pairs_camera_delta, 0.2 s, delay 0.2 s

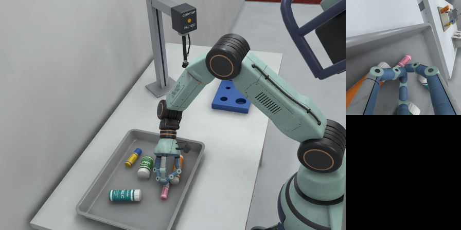R -26 232 1177, -6 98 -17, -95 -11 -31, 0, tips 0 -2 137, 10 6 142, -9 6 143. Camera 950, -8 -78 -63

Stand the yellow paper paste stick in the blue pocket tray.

position x=+1 y=+12 z=+6 rotation rx=-1.4 ry=-1.0 rz=+1.3 grip=+11 thumb thumb_x=+0 thumb_y=-13 thumb_z=+9 index index_x=+2 index_y=+1 index_z=+2 middle middle_x=-2 middle_y=+1 middle_z=+2
